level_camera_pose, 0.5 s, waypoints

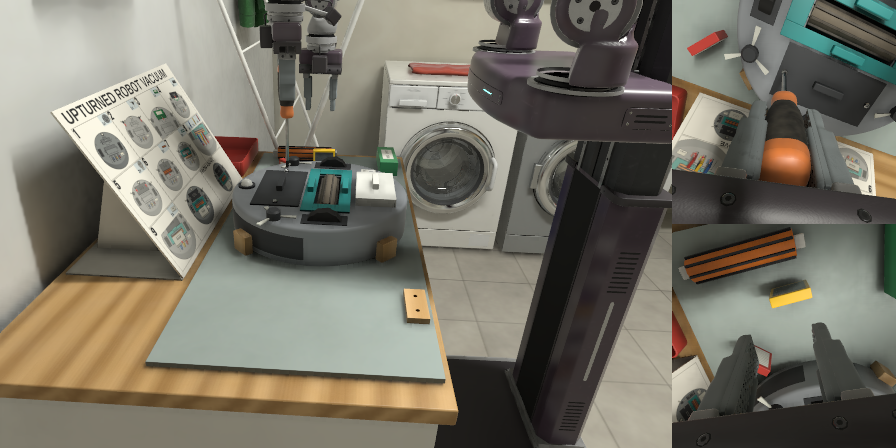R -29 265 1130, 0 100 0, 100 0 -5, 46. L -87 192 915, 0 100 0, 15 0 -99, 30. Base. Camera 436, 1 46 89, 100 -3 0
R493566533500600500600500495046 L478548479500600500515500401030 B500500500

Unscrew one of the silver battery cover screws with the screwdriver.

L478548478500600500415500447021
